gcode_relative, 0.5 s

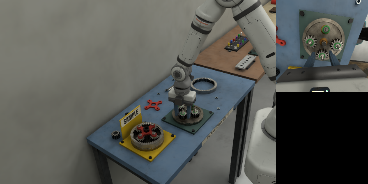R 466 -43 46, -1 0 -100, -100 4 1, 45. Base. Camera 143 881 814, 42 -73 -54, -89 -44 -11

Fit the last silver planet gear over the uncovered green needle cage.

G91 G1 X9.1 Y5.8 Z58.6 A0.0 B0.0 C2.5 S45.1
